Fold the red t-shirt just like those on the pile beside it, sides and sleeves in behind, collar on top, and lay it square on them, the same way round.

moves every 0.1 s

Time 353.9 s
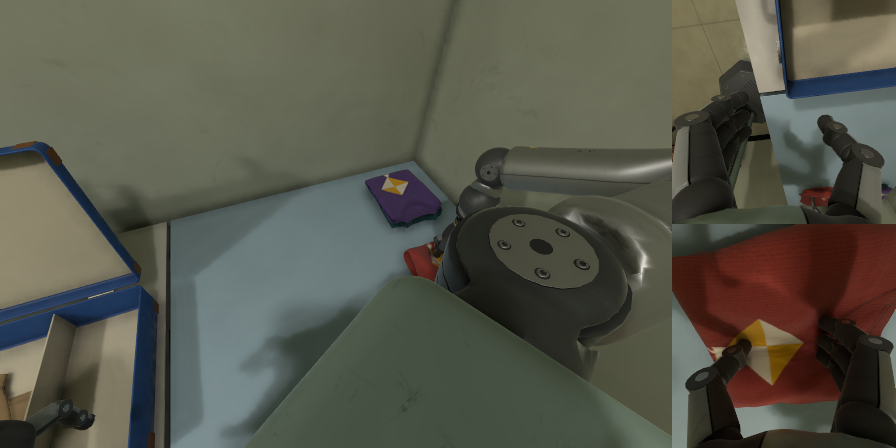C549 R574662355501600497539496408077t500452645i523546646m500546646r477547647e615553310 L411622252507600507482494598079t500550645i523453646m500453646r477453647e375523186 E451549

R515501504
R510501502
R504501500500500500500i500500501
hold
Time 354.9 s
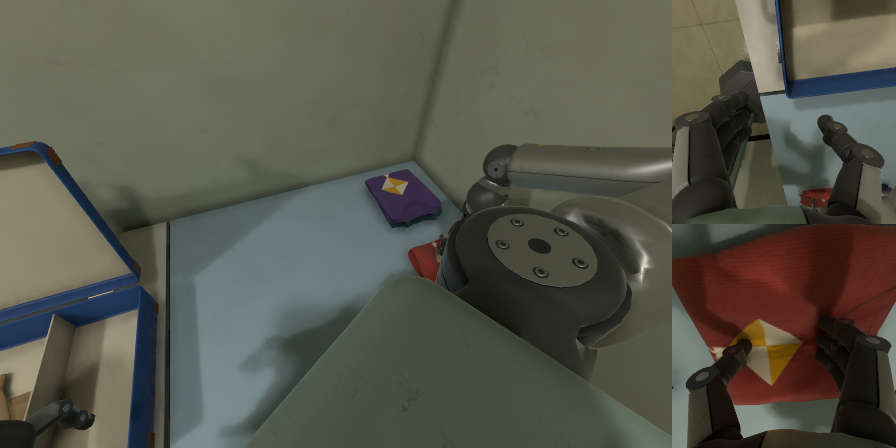C549 R577660356501600497539496408074t500453645i523546647m500545646r477546646e615551309 L411622252507600507482494598079t500550645i523453646m500453646r477453647e374523186 E451549

R499487500t500514499i500493499m500493500r500493500e500501498
R499487501t500499500i500499500m500499500r500499500e500498499
R499488502t500500501i500499500m500499500r500499500e498493503
R499490504498500499500i500497500m500498500r500497500e496491510
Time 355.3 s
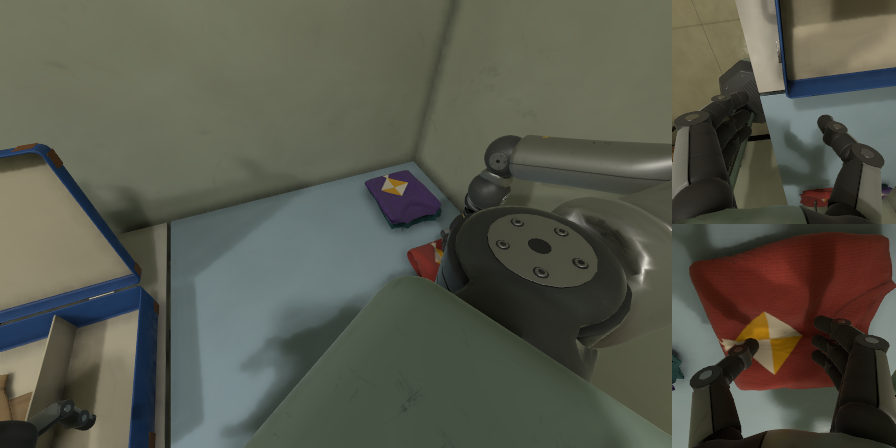C549 R577656357501600497539496408063t500460645i523542646m500541646r477541646e615551308 L411623252507600507482494598079t500550645i523453646m500453646r477453647e374523186 E451549

R497491507497500498500t500505500i500498500r500498500e493493517
R495492510496500498500t500501500i500499500m500499500r500499500e489493523
R494493514495500498500t500503500i500497500m500497500r500497500e487492527
R494494515495500498500t500505500i500494500m500494500r500494500e484493529
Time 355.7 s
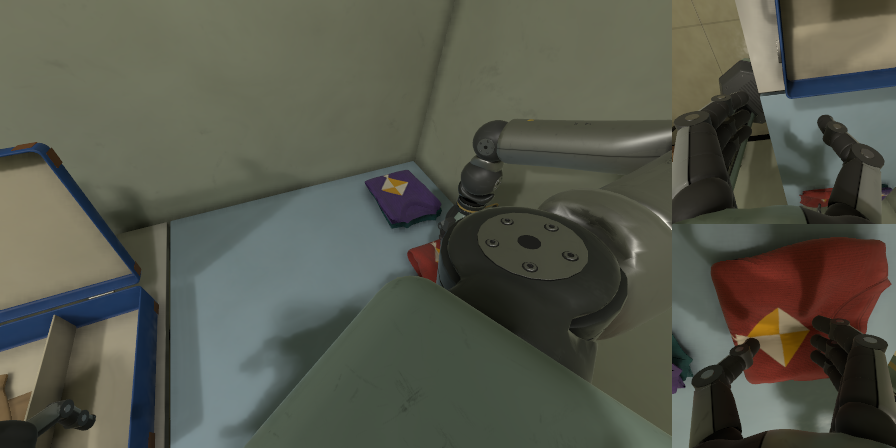C549 R575653362504599490539489408059t500462645i523540646m500539647r477539646e611547317 L411622252507600507482494598079t500550645i523453646m500453646r477453647e374523186 E451549

R493494517495500498500t500509500i500490500m500490500r500490500e484495528
R493497517496500498500t500511500i500489500m500489500r500489500e481498528
R493500517497500498500t500505500i500489500m500490500r500489500e484500524
R493502517t500506500i500495500m500495500r500495500e486501520
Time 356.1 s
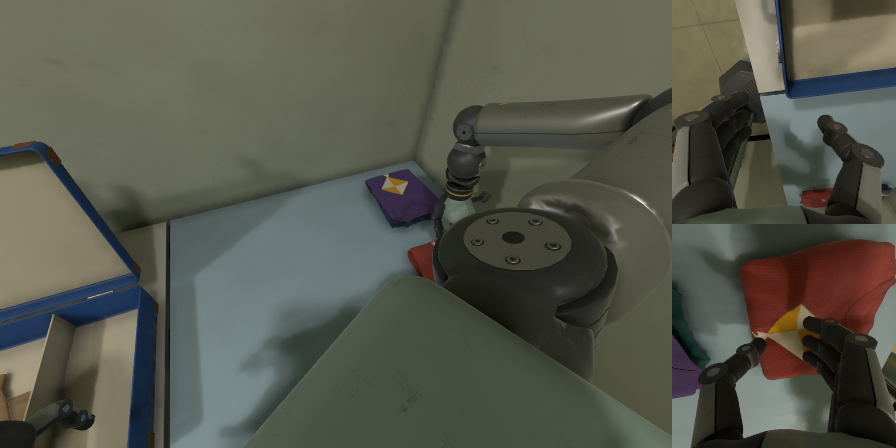C549 R572652369507598483538482409039t500471645i523528646m500528647r477528646e604545329 L411622251507600507482494598079t500550645i523453646m500453646r477453647e374523186 E451549

R493505517i500495500m500496500r500496500e486501518
R496508511t500507498i500498499m500498499e488503514
R498508506t500501500i500499500m500499500r500499500
R499508502t500501500i500499500r500499500
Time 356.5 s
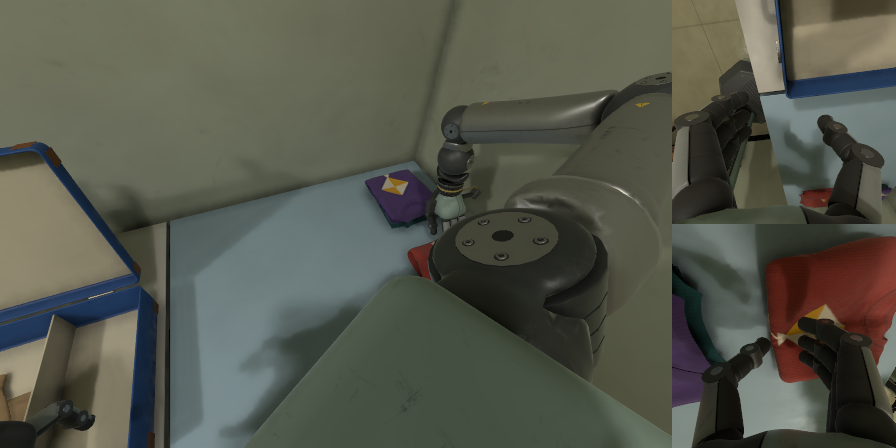C549 R570655375507598483538482409031t500475644i523524646m500524646r477525646e599546334 L412622251507600507482494598079t500550645i523453646m500453646r477453647e375523185 E451549

R500509500
R500510499
R500509498
R500505499
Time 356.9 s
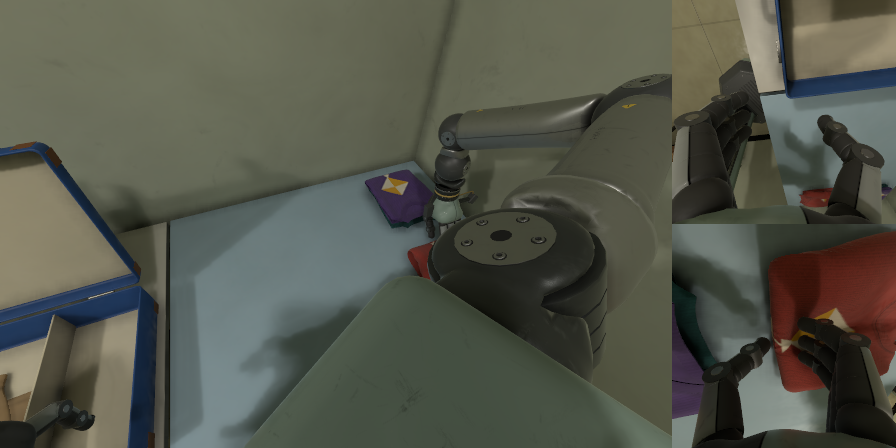C549 R569659375507598483538482409032t500475645i523524646m500524647r477524646e598547336 L411622251507600507482494598079t500550645i523453646m500453646r477453647e374523185 E451549

hold
hold
R500501499
R500503499
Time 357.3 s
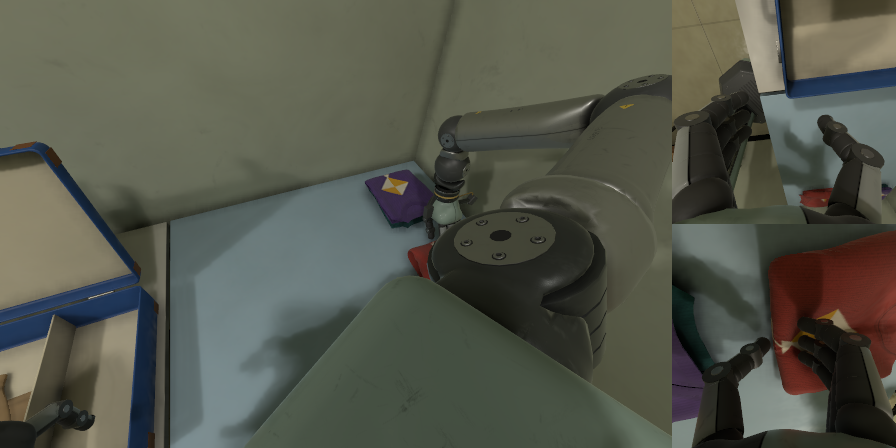C549 R569660375507598483538482409032t500475645i523524646m500524647r477524646e598548336 L411622251507600507482494598079t500550645i523453646m500453646r477453647e374523186 E451549

R500504499
R500503499
hold
hold
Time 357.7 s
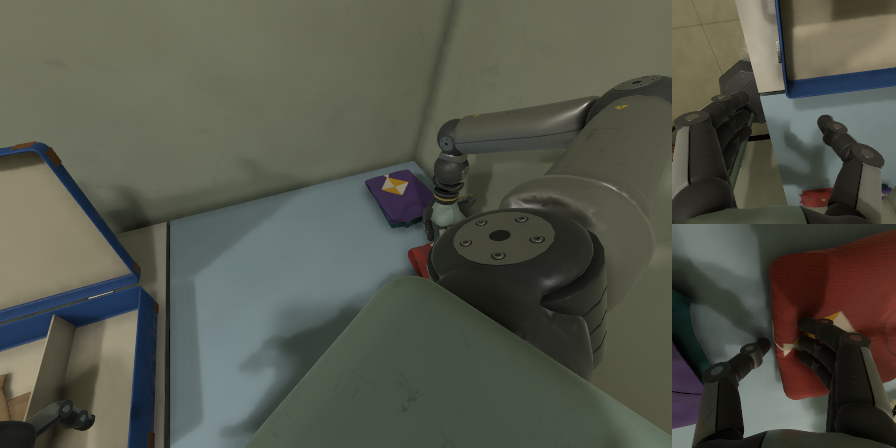C549 R569662375507598483538482409032t500475645i523524646m500524647r477524646e597548337 L411622251507600507482494598079t500550645i523453646m500453646r477453647e374523186 E451549

R500499498t500501500i500499500m500498500r500499500
Rt500502499m500499500
Rt500506499i500498500m500497500r500498500
Rt500502500r500498500
Rt500501500i500499500m500499500r500499500
Rt500505498i500497499m500497499r500497499
Rt500501500i500498500m500498500r500498500
Rt500502500i500499500m500499500r500499500
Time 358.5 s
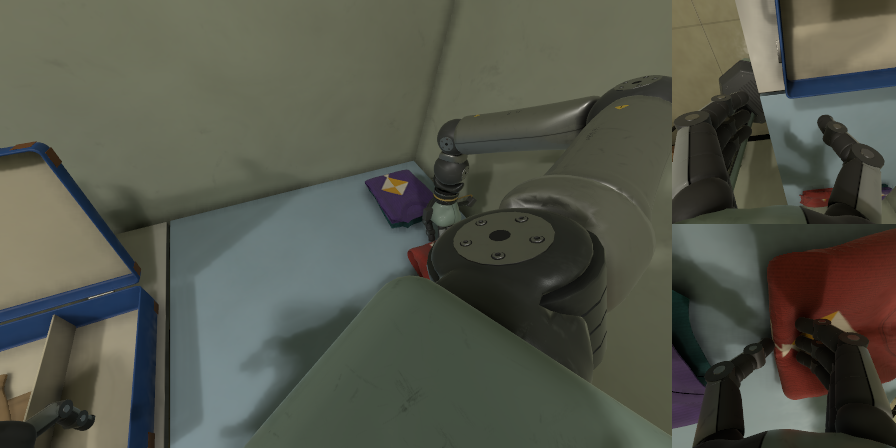C549 R569662375507598483538482409022t500480644i523521646m500520646r477521646e597548337 L411622251507600507482494598079t500550645i523453646m500453646r477453647e374523186 E451549

Rt500506498i500497499m500497499r500497499
Rt500513496i500493498m500493498r500493498
Rt500517493i500491497m500491497r500491497
Rt500516494i500491498m500491498r500491498
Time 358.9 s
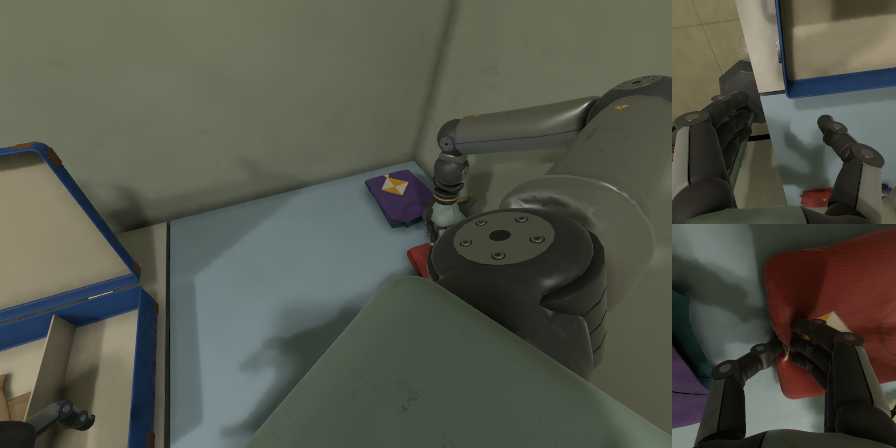C549 R569662375507598483538482409004t500492640i523515644m500513644r477515644e597548337 L411622251507600507482494598079t500550645i523453646m500453646r477453647e374523186 E451549

Ri500492498m500492498r500492498
R501499498i500494499m500494499r500494499
Rt500505499i500496500r500496500
Rt500503500i500498501m500494499r500498501
hold
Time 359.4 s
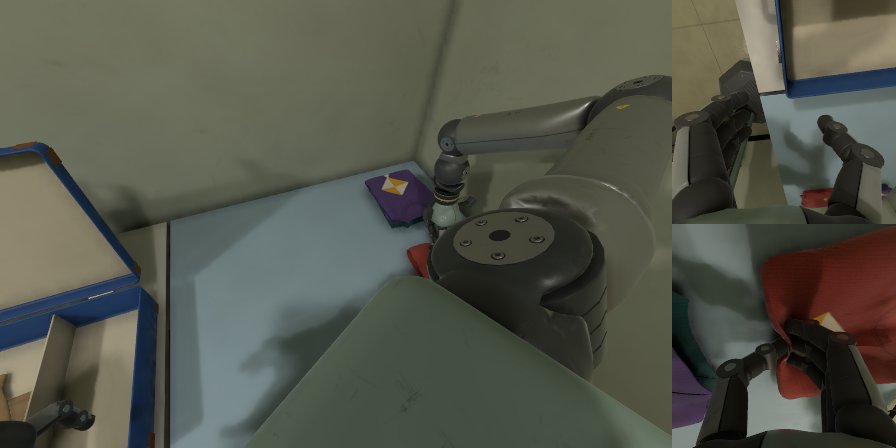C549 R570662375507598483538482409000t500495640i523509644m500513646r477509645e597548337 L411622251507600507482494598079t500550645i523453646m500453646r477453647e374523186 E451549

hold
Rt500503500m500493499r500498500
Ri500498500
Rt500505498i500497499m500492497r500497499
Rt500508497i500496499m500490497r500496499
Rt500510495i500495498m500489496r500495498
Rt500514493i500493498m500487495r500493498
Rt500514492i500493497m500485494r500493497
Rt500514492
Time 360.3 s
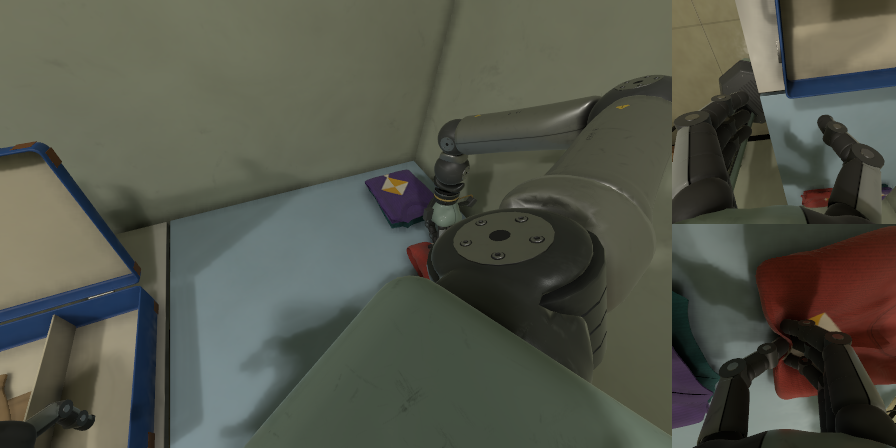C549 R570662375507598483538482409000t500497641i523504643m500513647r477504644e597548337 L411622251507600507482494598079t500550645i523453646m500453646r477453647e374523186 E451549

Rt500514492i500495498m500484494r500495498
hold
hold
Rt500514492r500495498
hold
Ri500496498
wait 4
R499500498
hold
R500499499
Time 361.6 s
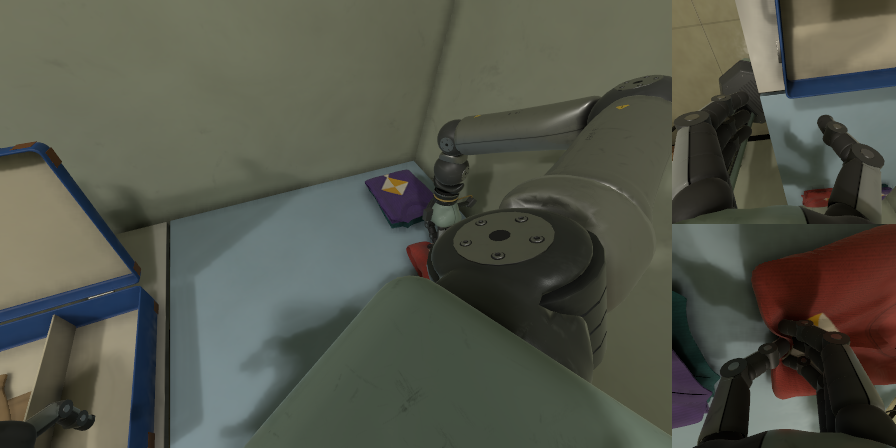C549 R569662375507598483538482409000t500497641i523503643m500514647r477503643e597548337 L411622251507600507482494598079t500550645i523453646m500453646r477453647e374523186 E451549

hold
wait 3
R500496499
R500492499
R500489499t500514492i500496499m500483493
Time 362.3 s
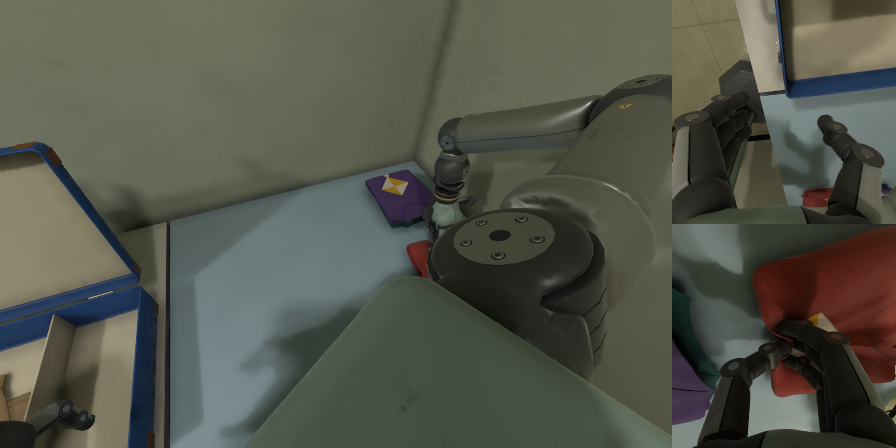C549 R569661375507598483538482409000t500498641i523503643m500514647r477502643e598547336 L411622251507600507482494598079t500550645i523453646m500453646r477453647e374523186 E451549

R500487498
R499487499499500500500
R499487500497500499500i500496499m500482493
R499487501497500498500t500514492
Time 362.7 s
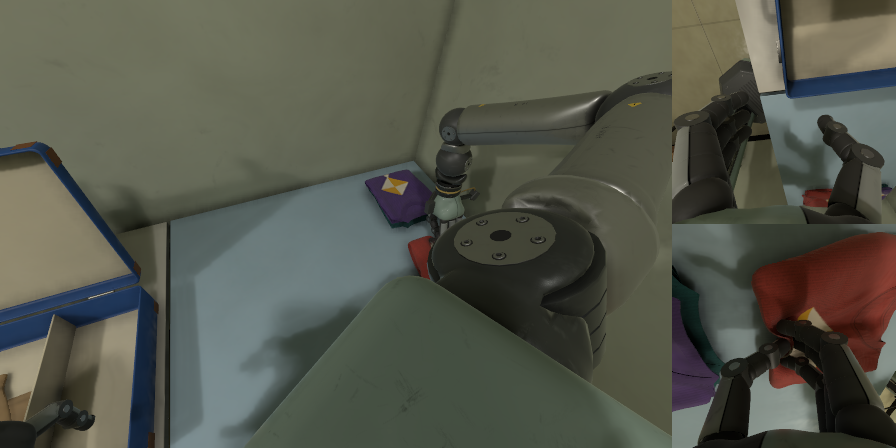C549 R569655375508598481538480410000t500498641i523501643m500514648r477500642e598547336 L411622251507600507482494598079t500550645i523453646m500453646r477453647e374523186 E451549

R499488502497500498500r500498499
R499489501497500499500r500498499
R499490501498500499500t500514492m500481493
R500494500
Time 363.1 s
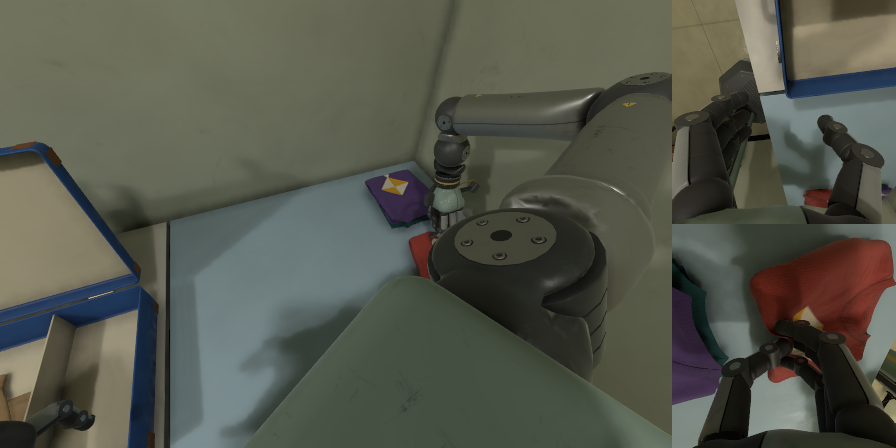C549 R569651376510597478537476411000t500499641i523500643m500515648r477499642e597547337 L412622251507600507482494598079t500550645i523453646m500453646r477453647e375523185 E451549

Rr500498500
Ri500498499m500480492
Ri500498499
Rt500513492m500479492
Ri500498499
hold
Rr500499499
hold
hold
Rr500499500
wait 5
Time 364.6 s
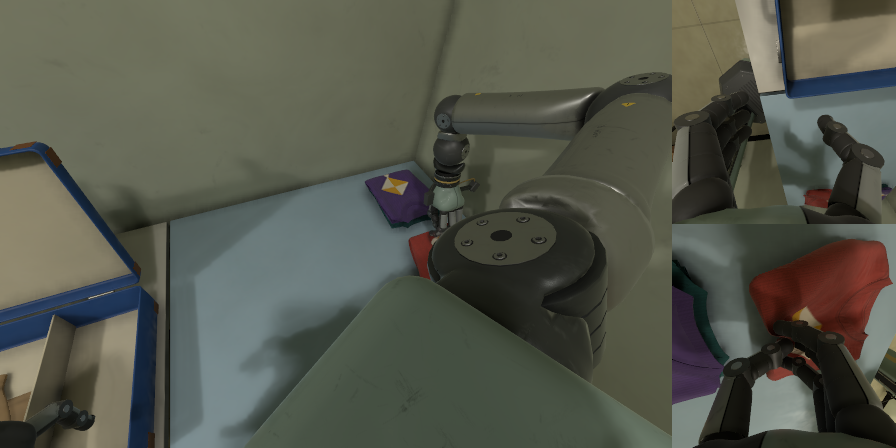C549 R569650376510597477537475411000t500501640i523498642m500516649r477497642e597547337 L411622251507600507482494598079t500550645i523453646m500453646r477453647e374523186 E451549

R499494501501500501500
R498489503503500501500e502492497
R498487505504500501500e503489496
R498487506504500502500e500489498
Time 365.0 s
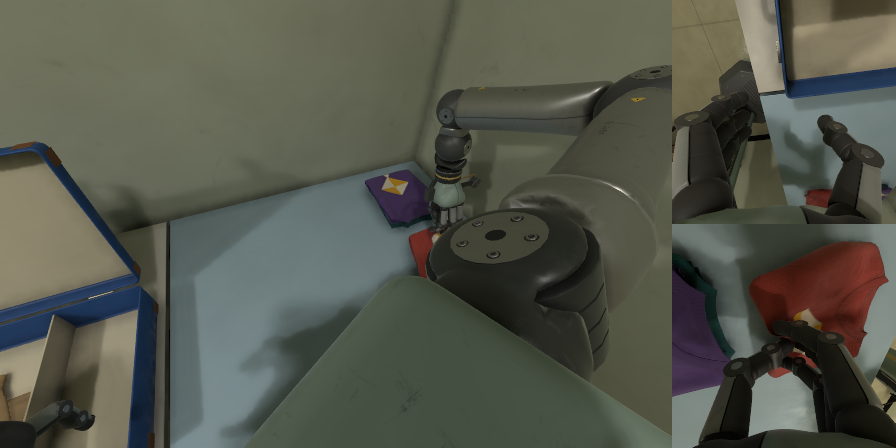C549 R568647378509598481537479410000t500501640i523498642m500516649r477496642e598544336 L411622251507600507482494598079t500550645i523453646m500453646r477453647e374523185 E451549

R496488508504500502500e502490497
R497489509505500502500e500490498
R496491511504500502500e498493501
R495493512503500501500e496497504
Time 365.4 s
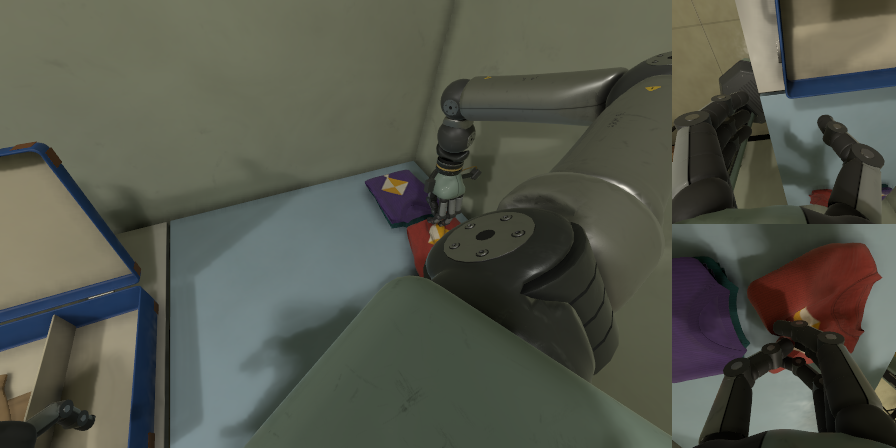C549 R567643382506599487538485409000t500501640i523498642m500516649r477496642e598540335 L411622251507600507482494598079t500550645i523453646m500453646r477453647e374523186 E451549

R494494515503500501500e494498506
R494495516503500501500e494499506
R493495516503500501500e493499507
R493495516503500501500e493500507
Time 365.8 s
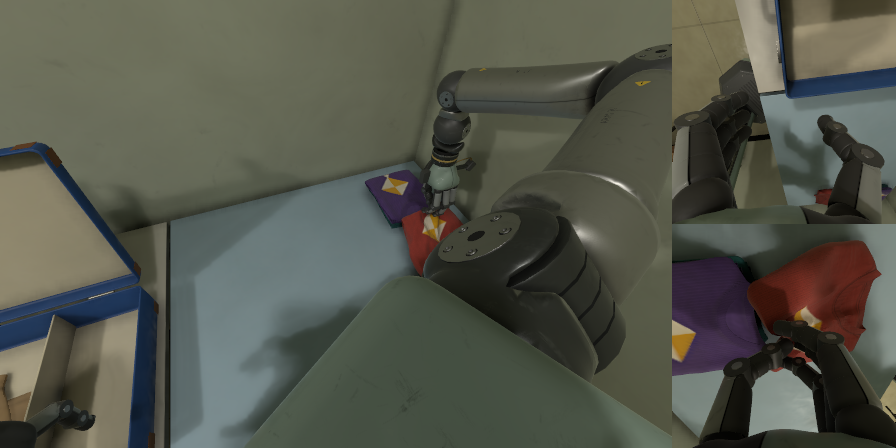C549 R564641390504600491538490408000t500501640i523498642m500516649r477496642e595540338 L411622251507600507482494598079t500550645i523453646m500453646r477453647e374523186 E451549

R494497516503499501500e493502507
R494498515503500501500
R494499514503500501500i500499500
R494499514t500512493
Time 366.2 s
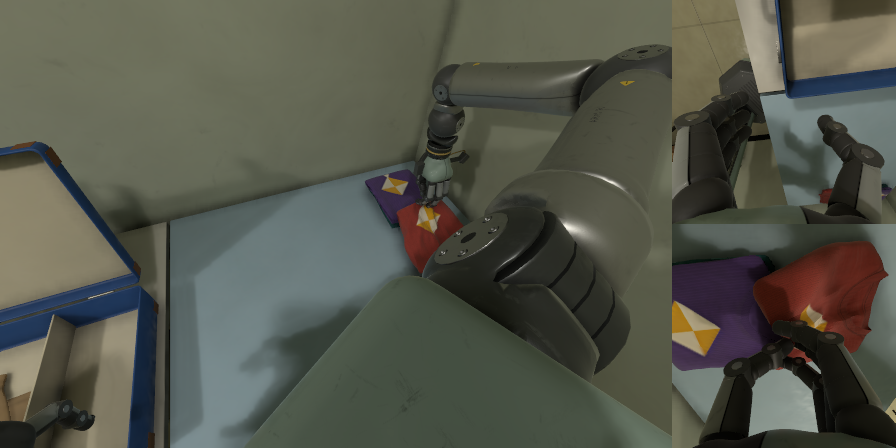C549 R561640397502600495539494408000t500501640i523497642m500516649r477496642e592541341 L412622251507600507482494598079t500550645i523453646m500453646r477453647e375523185 E451549

R495499513502500501500
R495498512m500478492
R495498511502500500500t500512493r500499500
R496499508i500499500
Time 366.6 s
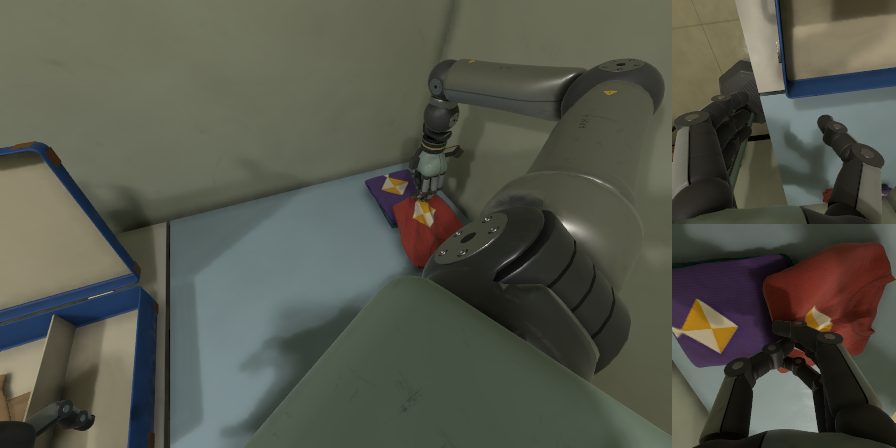C549 R559640403501600497539496408000t500502640i523497642m500516649r477496642e590546343 L412622251507600507482494598079t500550645i523453646m500453646r477453647e375523185 E451549

R498499504m500477491
Rt500513493
R500498499t500513492
hold
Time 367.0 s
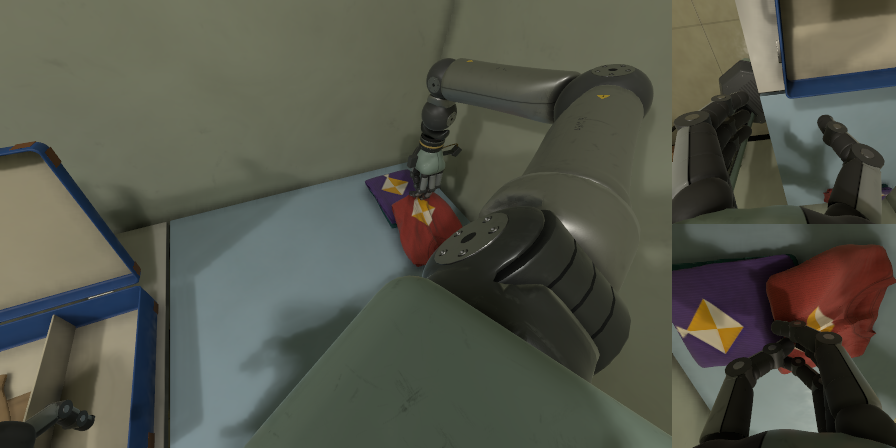C549 R558640404502600497539497408000t500502641i523496642m500516650r477496642e589547344 L412622251507600507482494598079t500550645i523453646m500453646r477453647e375523185 E451549

Rt500513492i500499500m500476491r500498500
hold
Rr500498499
Ri500499499m500475490
Rt500514491
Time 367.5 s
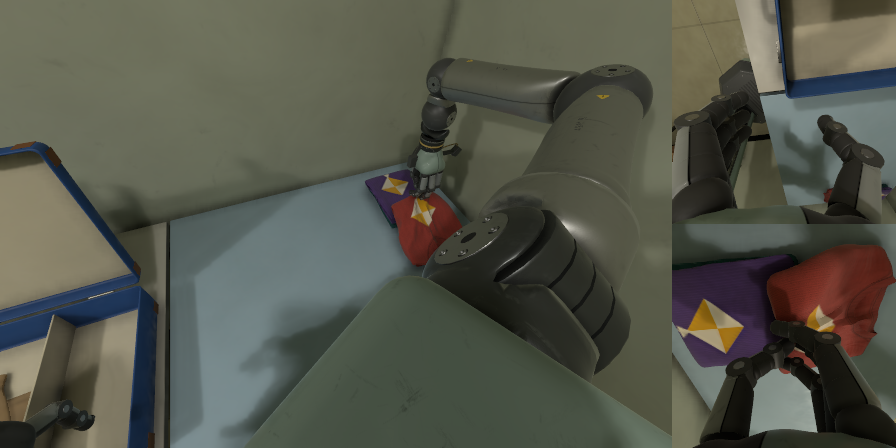C549 R558640404502600497539497408000t500502641i523495641m500516650r477494641e589548344 L412622251507600507482494598079t500550645i523453646m500453646r477453647e375523185 E451549

hold
hold
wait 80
R499499502
R497499505501500501500
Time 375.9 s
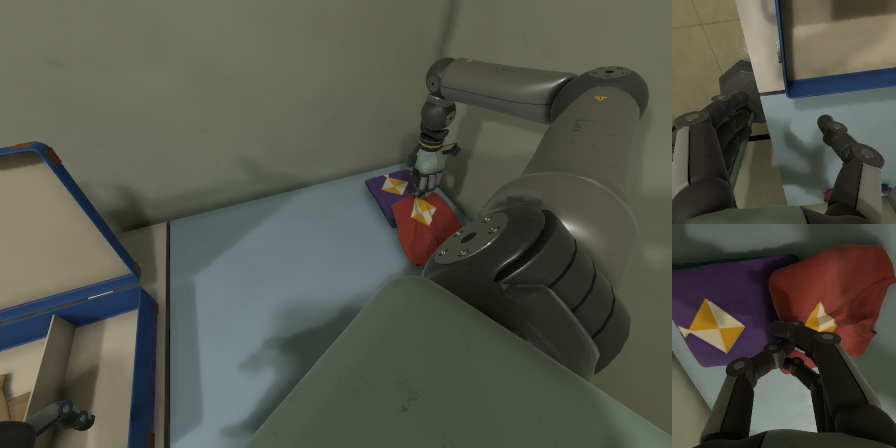C549 R557640405501600497539497408000t500503640i523494641m500516650r477494641e589548345 L412622251507600507482494598079t500550645i523453646m500453646r477453647e374523185 E451549

R496499508
R497499509502500500500t500513492
R496499510
R495499510502500501500
